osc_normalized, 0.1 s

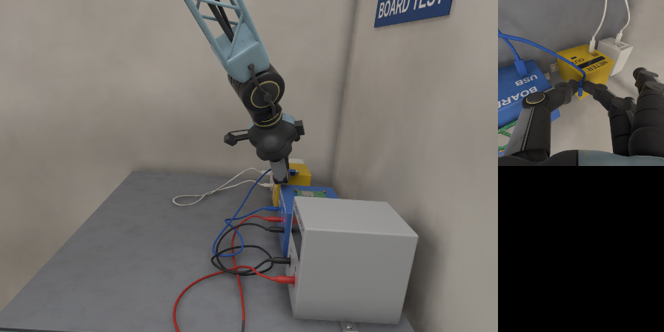R 968 -90 119, 58 32 -75, 42 66 61, 3, tips 0 -15 175, 30 97 176, 0 11 178, -30 97 176. Camera 413 -744 378, 55 79 -29, 83 -55 7

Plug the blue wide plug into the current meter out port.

[0.002, 0.008, -0.004, -0.025, -0.037, -0.036, 1.00, 0.000, 0.000, 0.000, 0.000, 0.000, 0.000, 0.000, 0.000, 0.000, 0.000, 0.000, 0.000]
